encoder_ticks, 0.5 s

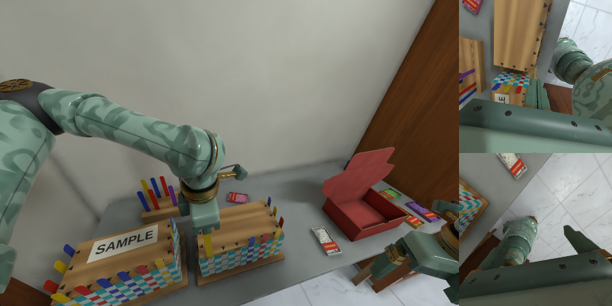R joints 114 68 -108 131 -118 103 -150, 357 -282 1037, 0 0 -100, 0 -100 0, 110. L joints 119 40 -104 134 132 -94 61, 323 138 1070, 0 0 -100, -85 -53 0, 0. Torso joints 354. Base. Camera 145 26 1410, 80 25 -55, 30 -95 0
3347,2824,822,3542,711,3215,340,110,3405,2507,863,3578,3546,975,2743,0,354,0,0,2048

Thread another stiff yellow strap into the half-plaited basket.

3347,2824,822,3543,711,3215,340,110,3250,2491,794,3578,3317,1035,2767,0,354,0,0,2048
